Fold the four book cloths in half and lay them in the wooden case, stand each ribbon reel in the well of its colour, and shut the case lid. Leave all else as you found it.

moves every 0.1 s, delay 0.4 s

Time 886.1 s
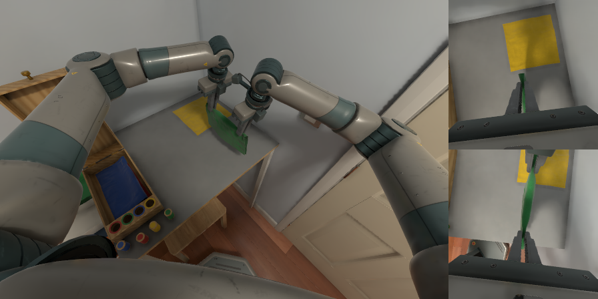C552 R512621366483597519577500564009e598580319 L482621402484597520577500564009e417554350 E510552

hold
B500500501
B501500509
B502499524
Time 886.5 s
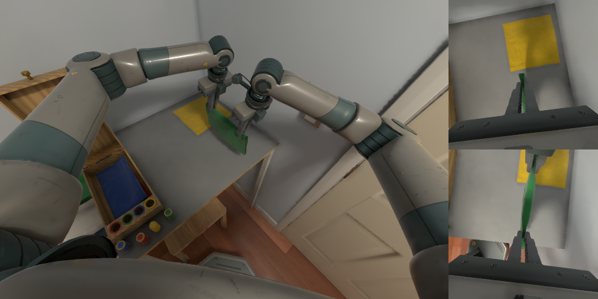C552 R512621366483597519577500564009e598580319 L482621402484597520577500564009e417554350 E510552

B504499541
B505499554
B506499565
B506499572
B506499575
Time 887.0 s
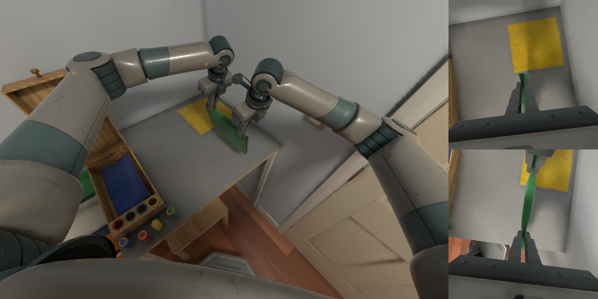C552 R512621366483597519577501564009e598580317 L482621403483597520577500564009e418554351 E510552

B506499573
B505498567
B505498558
B504499545
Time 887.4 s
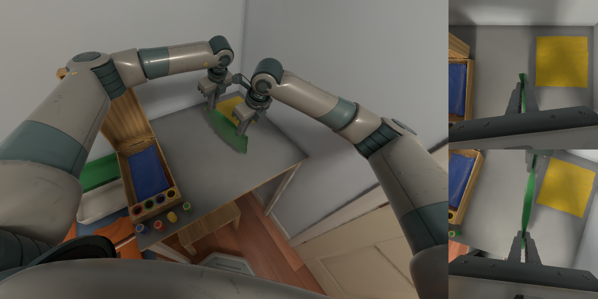C552 R512621366483597519577501564009e600580315 L482621402484597520577500564009e421554351 E510552

B503500530
B501500513
hold
hold
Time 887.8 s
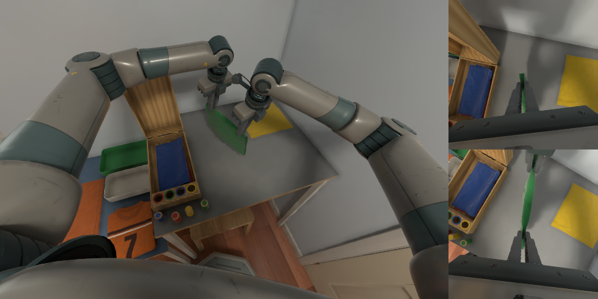C552 R512621366484597519577500564009e600580317 L482621402484597520577499564009e420554351 E510552

hold
hold
hold
hold
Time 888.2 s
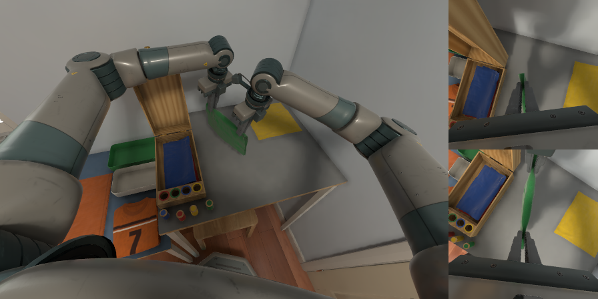C552 R513621366483597519577500564009e598579319 L482621402484597520577500564009e417554350 E510552

hold
hold
hold
hold
